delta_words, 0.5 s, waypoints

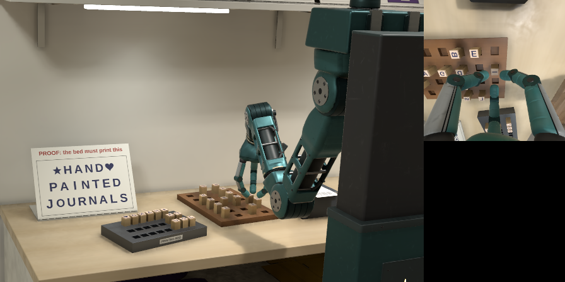R 144 568 1907, 0 100 1, -4 1 -100, 25, tips 0 -21 152, 18 10 152, -18 10 152. Base. Camera 649, 1 22 98, 100 -5 0

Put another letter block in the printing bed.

R right 2 down 38 away 1 ccw 1 close 1t500500500i500500500m500500500 B500500500
